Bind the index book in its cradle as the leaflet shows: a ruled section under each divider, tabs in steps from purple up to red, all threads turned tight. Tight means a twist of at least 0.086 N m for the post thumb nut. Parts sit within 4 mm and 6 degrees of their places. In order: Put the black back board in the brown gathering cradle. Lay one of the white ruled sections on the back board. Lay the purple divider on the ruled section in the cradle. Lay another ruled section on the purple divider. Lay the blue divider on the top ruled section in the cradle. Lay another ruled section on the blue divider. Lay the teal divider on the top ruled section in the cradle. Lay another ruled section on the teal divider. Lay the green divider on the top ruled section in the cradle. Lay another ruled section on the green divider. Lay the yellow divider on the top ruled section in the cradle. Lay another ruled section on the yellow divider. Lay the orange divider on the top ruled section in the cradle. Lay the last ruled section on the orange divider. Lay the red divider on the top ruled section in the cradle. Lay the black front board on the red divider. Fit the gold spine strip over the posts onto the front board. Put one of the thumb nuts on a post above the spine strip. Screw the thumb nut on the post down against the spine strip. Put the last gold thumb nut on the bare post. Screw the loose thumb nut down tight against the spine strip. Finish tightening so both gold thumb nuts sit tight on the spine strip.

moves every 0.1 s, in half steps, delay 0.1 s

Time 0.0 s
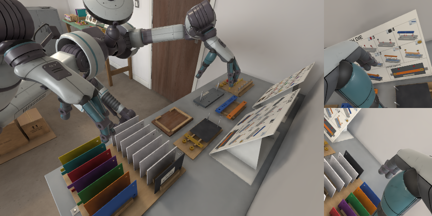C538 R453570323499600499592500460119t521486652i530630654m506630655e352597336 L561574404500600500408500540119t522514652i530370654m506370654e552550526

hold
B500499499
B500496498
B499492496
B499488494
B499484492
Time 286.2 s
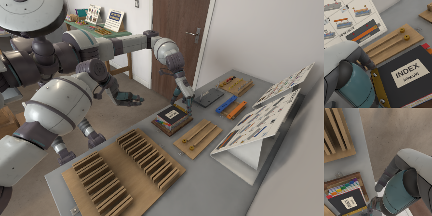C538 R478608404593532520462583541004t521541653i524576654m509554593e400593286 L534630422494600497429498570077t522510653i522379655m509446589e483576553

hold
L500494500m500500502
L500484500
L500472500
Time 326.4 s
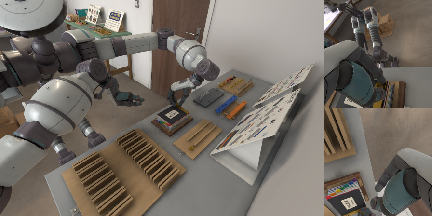C538 R478608404593532520462583541004t521541653i524576654m509554593e399593286 L528626428500600500598500480008t523457654i534430655m509428654e508564517

Lt499488496i499505498
Lt499494498i499502499m500502499
L497498500500502500500t500501500i499500500m500499500
Li500499500
L497498500500498500500m500499500
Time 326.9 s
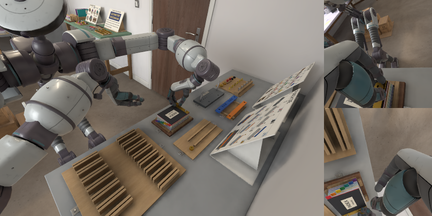C538 R478608404593532520462583541004t521541653i524576654m509554593e399593286 L528626428500600500598500479010t522458653i534429655m509428654e508564517

L497500500500468500500t500500499i500499500m500499500
L499500498500426500500t500501500i500498500m500498500e473510551
L498500501500398500500t500504500i500494500m500495500
L500500503497390500500t499505499i500491499m500495500
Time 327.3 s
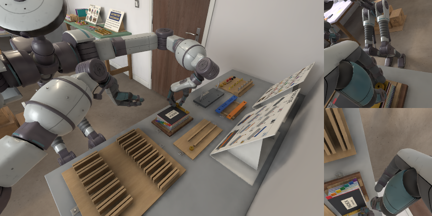C538 R478608404593532520462583541004t521541653i524576654m509554593e399593286 L528626428500600501600500506014t523461654i534427655m509426654e506565522

L500500503497388500500t499504499
L500500503496388501500t499501499i500497500
L501498502494394499500t499499500
L500498503494404499500i500502500
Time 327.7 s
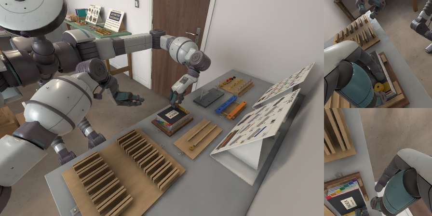C538 R478608404593532520462583541004t521541653i524576654m509554593e399593286 L528626428500600502563498577025t522465653i534419654m509421654e493571541

L498498501496410498500i500501500
L500500500497416500500i500501500e449524549
L500500500497422500500
Re501500502 L500500500496424498500e465522530
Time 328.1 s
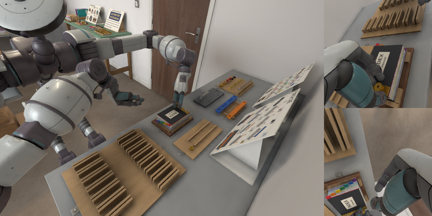C538 R478608404593532520462583541004t521541653i524576654m509554593e400593286 L528626428499600501493499600023t521464653i534420654m509421654e480577555

L500498500498424497500
L500498500498416497500
L497500500499418498500
L499500498499422498500
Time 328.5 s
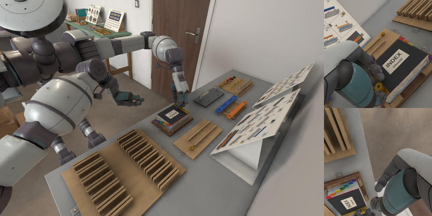C538 R478608404593532520462583541004t521541653i524576654m509554593e399593286 L527626428499600500440499580023t521464653i534421654m509421654e477578558

L502502499500422497500
L502500499500418497500
L499500498500412497500
L499500498502408499500
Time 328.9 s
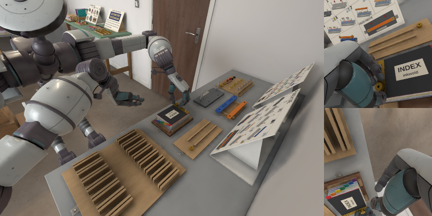C538 R478608404593532520462583541004t521541653i524576654m509554593e400593286 L527626428499600499405499532023t521464653i534421654m509421654e485574550

Re501500502 L499500498503404500500e577458409
L500500497504400499500
L502498499504396499500e575454388
L502500499504396499500
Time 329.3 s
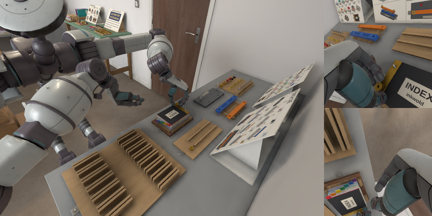C538 R478608404593532520462583541004t521541653i524576654m509554593e400593286 L527626428499600498405499470023t521464653i534421654m509421654e497568536

L502498499504426499500t500496500i500504500m500504500e543472418
L499502498506466501500
Lt500496500i500504500m500504500
L500500503503500500500t500496500i500505500m500504500
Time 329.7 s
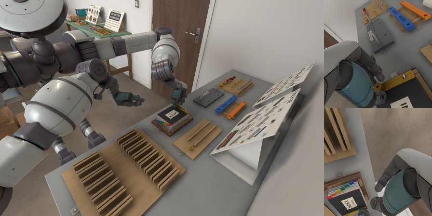C538 R478608404593532520462583541004t521541653i524576654m509554593e400593286 L528626428500600499433499425017t521461653i534423654m509424654e506563521

Lm500504500
Lt500501500i500505500m500504500
Li500501500m500505500
L500500500500504500500t500496499i499501499m500501499
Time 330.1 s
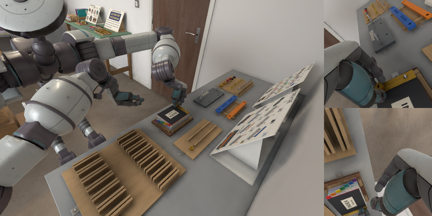C538 R478608404593532520462583541004t521541653i524576654m509554593e400593286 L527626428500600500433500425012t521460653i534428655m509428654e506563521

L500500500500538500500t501490498i499502499m500502499
L499502498500580500500t501488497i499504499m499502498
L498500501500598500500t501491498e442528598
L500500503500602500500t500491497m500504498
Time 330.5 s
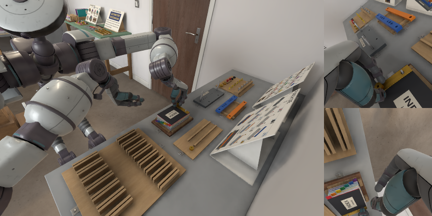C538 R478608404593532520462583541004t521541653i524576654m509554593e400593286 L527626428499600501410500456009t522458653i534428655m509428654e499566533

L501500502497600500500t500490497i499506498
L501500502497596500500m500504498
L501500502497592500500i499505498
L501500502496586501500
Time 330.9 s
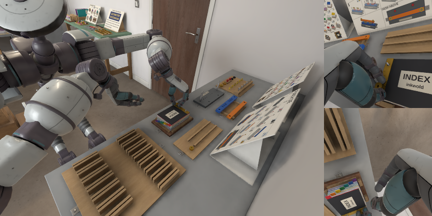C538 R478608404593532520462583541004t521541653i524576654m509554593e399593286 L527626428500600502404499528009t522458653i534429654m509429654e484575551

L501500502496582501500
L501500502497580502500
L501500502497576502500
L500500500497574502500
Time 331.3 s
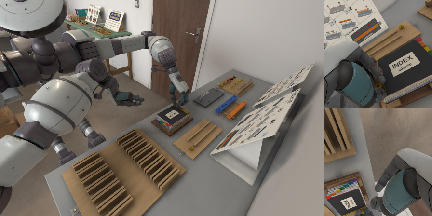C538 R478608404593532520462583541004t521541653i524576654m509554593e399593286 L527626428500600502438499578008t522458653i534429654m509429654e477578558

L500500500498574501500
L500500500498576501500
L500500500500576503500
L500500500500578503500
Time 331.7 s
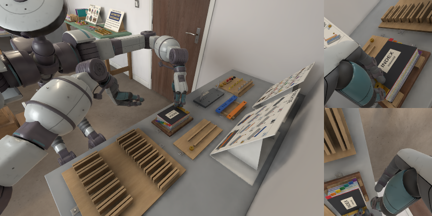C538 R478608404593532520462583541004t521541653i524576654m509554593e400593286 L527626428501600501482500598008t522457653i534429654m509429654e478577557

L499500498501582502500
L499500498501588502500
Re500502500 L499500498501598502500e566470427
L499500498503606500500
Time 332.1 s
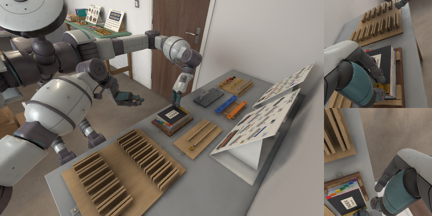C538 R478608404593532520462583541004t521541653i524576654m509554593e400593286 L528626428501600499551500586008t522458653i533429654m509429654e491573544

L500500497503610500500
L499500498504610502500e567474401
Re499500498 L499500498506610501500e557466401
L498500497506606498500t499490497
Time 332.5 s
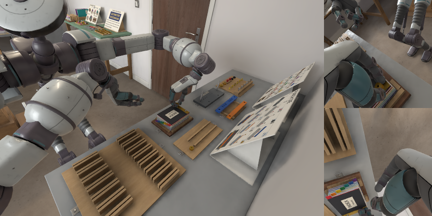C538 R478608404593532520462583541004t521541653i524576654m509554593e400593286 L528626428500600498595501532009t522458653i533429654m509429653e501568530

L499500498506570498500e529480438
L499500498504528499500
hold
hold
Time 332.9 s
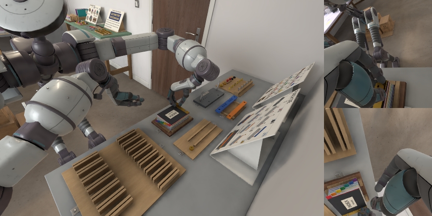C538 R478608404593532520462583541004t521541653i524576654m509554593e400593286 L528626428499600499598500480009t522458653i534429654m509429653e508564517

Lt499491498i499503499m500502499
L498498501502502499500t499497500i500501500m500501500
L498498501502500499500t500501500i500499500m500499500
L498498501502490499500
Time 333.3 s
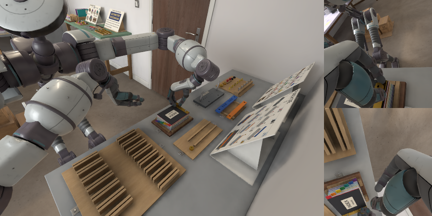C538 R478608404593532520462583541004t521541653i524576654m509554593e400593286 L528626428499600499598500479010t522459653i534428654m509429654e508564517

L500500500502452499500i500499500
L500500500500412500500t500500499i500499500m500499500e466514563
L500500503500392500500t500502500i500497500m500497500
L500500503497388500500t500504500i500496500m500496500
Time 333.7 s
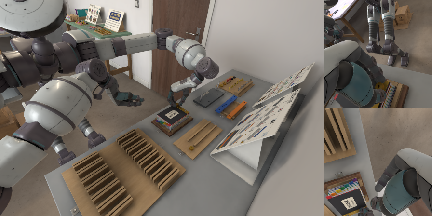C538 R478608404593532520462583541004t521541653i524576654m509554593e399593286 L527626428500600501597500523013t522461653i534427655m509428654e502567528

L500500503497388500500t500504500
L500498503497390500500t500502500m500497500
L500498503497398500500t500499500i500498500m500497501
L501498502496406498500t500499500i500498500m500497501
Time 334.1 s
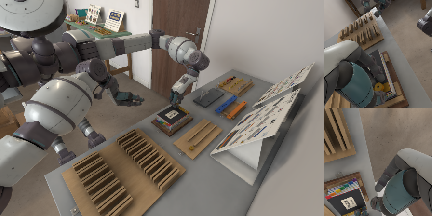C538 R478608404593532520462583541004t521541653i524576654m509554593e399593286 L527626428500600502557498582021t522465653i534423655m509424653e492572543

L500500500496412498500
L500500500496418498500
L498500501496422498500m500499500e458520534
L500498500498424497500
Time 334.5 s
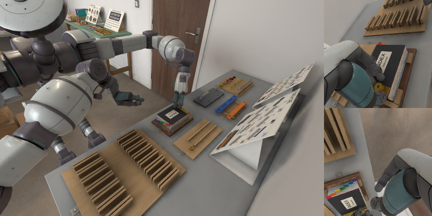C538 R478608404593532520462583541004t521541653i524576654m509554593e400593286 L528626428499600501487499599022t522463653i534421655m509421654e479577556

L500498500498424497500
L500498500498424497500
L500500500499424498500
L500500500500422497500
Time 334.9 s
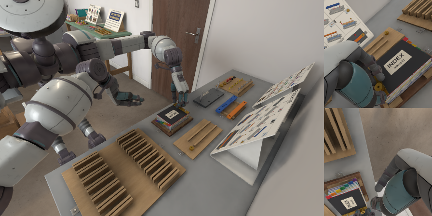C538 R478608404593532520462583541004t521541653i524576654m509554593e400593286 L527626428499600500436499577022t522463653i534421655m509421654e477578558

L502500499500420497500
L500498497500416497500
Re498500501 L500498497502412499500e563468436
L502498499503406498500
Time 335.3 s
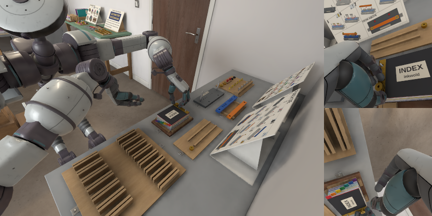C538 R478608404593532520462583541004t521541653i524576654m509554593e400593286 L527626428499600499404499527022t522463653i534421655m509421654e486575550

L503498500503392498500
L502500499503392498500e581454386
L500500497504394499500
L500498497504404499500t500499500i500502500m500502500e559464397
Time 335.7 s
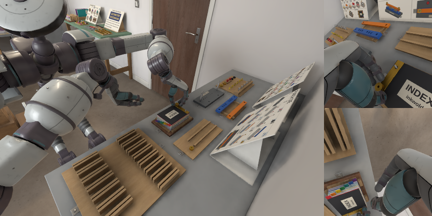C538 R478608404593532520462583541004t521541653i524576654m509554593e400593286 L527626428499600498407498463022t522463653i534421655m509421654e498568535

L499500498504440499500t500496500i500505500m500505500
L500500500504476499500
L501500502504496499500t500496500i500505500m500505500
Lt500496500i500505500m500505500
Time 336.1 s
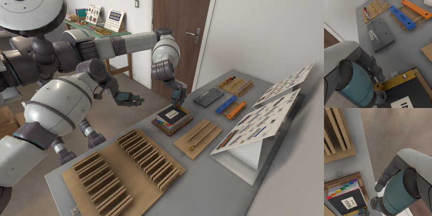C538 R478608404593532520462583541004t521541653i524576654m509554593e399593286 L527626428500600499434499425015t522460653i534425655m509425654e506563521

Lt500501500i500505500m500505500
L500500500t500501500i500505500m500505500
Lt500498500i500501500m500501500
L500500500500512500500t500492498i499502499m500502498
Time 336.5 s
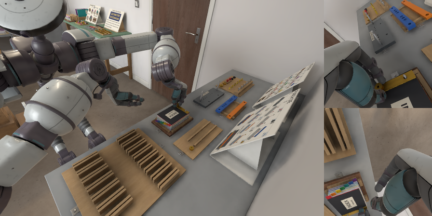C538 R478608404593532520462583541004t521541653i524576654m509554593e399593286 L528626428500600500433500425011t521461653i534430655m509429655e506563520

L500500500500550500500t501488497i499503498m500503497e475504547
L500500500500586500500t501488497i499504498m500504498
L500500503500600500500i499505498m500505498
L500500503497602500500t501489497
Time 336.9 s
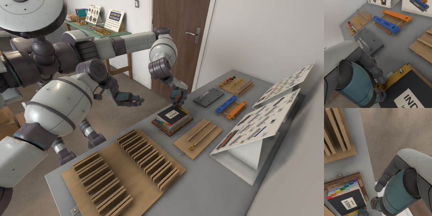C538 R478608404593532520462583541004t521541653i524576654m509554593e400594286 L528626428500600501412500453009t522458653i534430654m509429654e501565529

L500500503497600500500
L500500503497596500500
L500500503496590501500
L501500502496584501500
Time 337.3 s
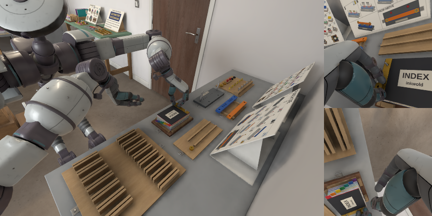C538 R478608404593532520462583541004t521541653i524576654m509554593e400593286 L527626428500600502403499525008t522458653i534430654m509429654e487574549

L501500502497580502500
L501500502498578501500
L501500502497576502500
L501500502497574502500
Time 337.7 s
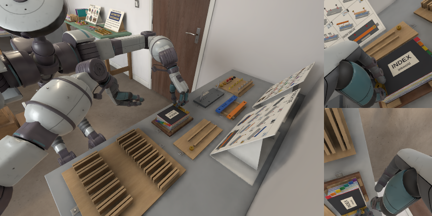C538 R478608404593532520462583541004t521541653i524576654m509554593e400593286 L527626428501600502441499581008t522458653i534430654m509429654e477578558

L500500500498574501500
L500500500498576501500
L500500500500576503500
L502500499500580503500
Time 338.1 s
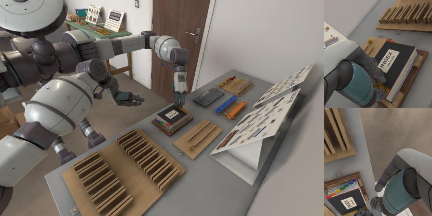C538 R478608404593532520462583541004t521541653i524576654m509554593e400593286 L527626428501600500493500600008t522458653i534429654m509429654e481576555

L502500499500586503500
Re499500498 L500500500501590502500e559474438
L499500498504600502500
L499500498504612502500
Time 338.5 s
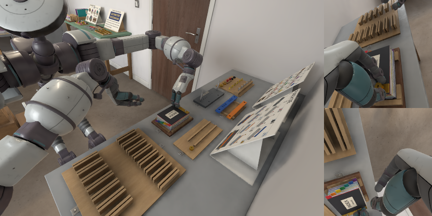C538 R478608404593532520462583541004t521541653i524576654m509554593e400593286 L528626428501600499546500589008t522458653i534430654m509429654e488574547

L500500497502612503500e571472403
L500500497504610502500t499489497
Re499500498 L499500498504612499500e554466403
L499500498504598499500i498511496m500502499
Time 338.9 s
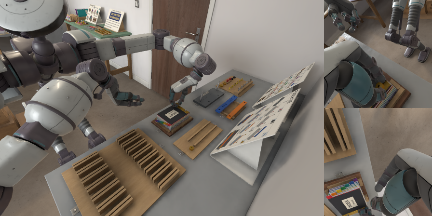C538 R478608404593532520462583541004t521541653i524576654m509554593e400593286 L528626428500600498597500526010t523458653i534425656m509431654e502568528

L500500500504556499500
Lt498489496i498512496
L500500500503504500500
L500500500
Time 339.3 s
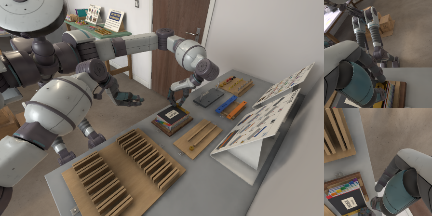C538 R478608404593532520462583541004t521541653i524576654m509554593e400593286 L527626428500600499598500481010t523459653i535426655m509431654e508565517

hold
Lt499492498i498507498m500501500
L500498500500502500500t500498500i499502500m500501500
Lt500501500i500499500m500499500
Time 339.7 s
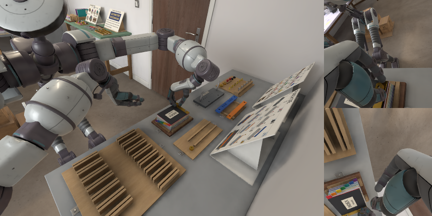C538 R478608404593532520462583541004t521541653i524576654m509554593e400593286 L527626428499600500598501480010t523459653i535426655m509431654e508565517

hold
L500498500500484497500t500501500i500498500m500499500
L498500501500442497500t500501500i500498500m500498500e478504542
L500500503500406500500t500504500i500496500m500496500
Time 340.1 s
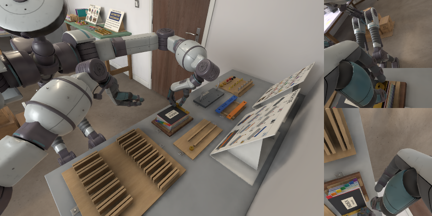C538 R478608404593532520462583541004t521541653i524576654m509554593e399593286 L527626428501600501599499489014t523461653i535424656m509429654e506565520

L501500504498392501500t499505500i499494499m500492500
L500500503496388501500i499496499
L498500501494388499500t499501500i499499499
L500498503496392498500t499499500
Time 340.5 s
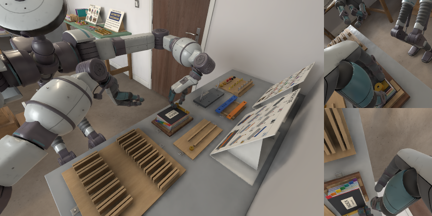C538 R478608404593532520462583541004t521541653i524576654m509554593e399593286 L528626428500600502576499565025t522466653i534419655m509422654e495571539

L500498503497400500500t499498500
L500498500496408501500t500498500i500501500
L500500500494414499500e444526556
L500500500496420498500
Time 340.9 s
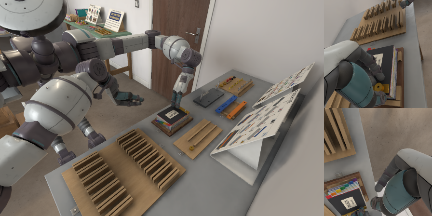C538 R478608404593532520462583541004t521541653i524576654m509554593e399593286 L528626428499600502514498599023t521464653i534420654m509421654e482576553

Re501500502 L498500501498422497500e463522534
L500498500498424497500
L500500500498418497500
L498502501499420498500
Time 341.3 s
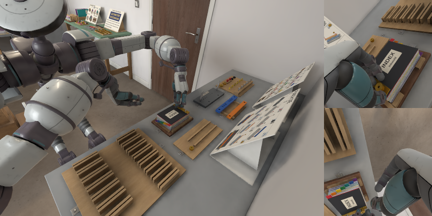C538 R478607404593532520462583541004t521541653i524576654m509554593e400593286 L528626428499600501466499594022t521463653i534421654m509421654e478578557

L500500500499422498500
L499500498499422498500
L499500498500420497500
L499500498500416497500
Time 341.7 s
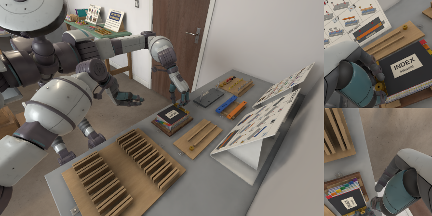C538 R478608404593532520462583541004t521541653i524576654m509554593e400593286 L527626428499600499415499553022t522463653i534421654m509421654e481576554

L500500497502410499500
Re501500502 L502500499503406500500e578460413
L500500497504402499500
L500498497504398499500e579458390
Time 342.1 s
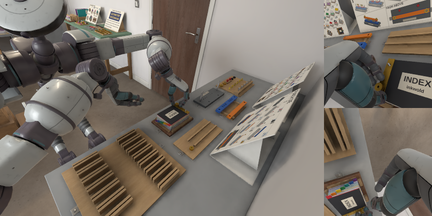C538 R478608404593532520462583541004t521541653i524576654m509554593e400593286 L528626428499600498401499487022t522463653i534421654m509421654e495569539

L499502498504396499500e571464389
L500500500504410499500t500497500i500502500m500502500e552464404
L500502500506450501500t500495500i500505500m500504500
L500500500506484501500t500495500
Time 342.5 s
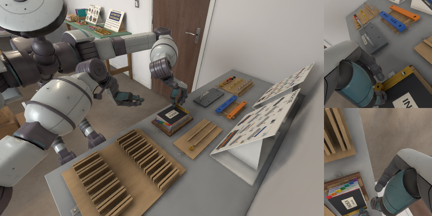C538 R478608404593532520462583541004t521541653i524576654m509554593e400593286 L527626428500600498428499430021t522463653i534421654m509421654e505564524

Lt500495500i500505500m500504500
Lt500501500i500505500m500504501
Li500505500m500504500
Li500503500m500505500
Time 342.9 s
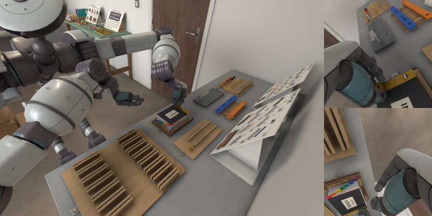C538 R478608404593532520462583541004t521541653i524576654m509554593e400593286 L527626428500600500433500426013t522460654i534427655m509427655e506563520

L500502500t500493498i499502499m500502499
L500502500500518500500t501485496i499504498m500503498
L500502500500560500500t502479494i498506497m499506496
L500500500500590500500t502482495
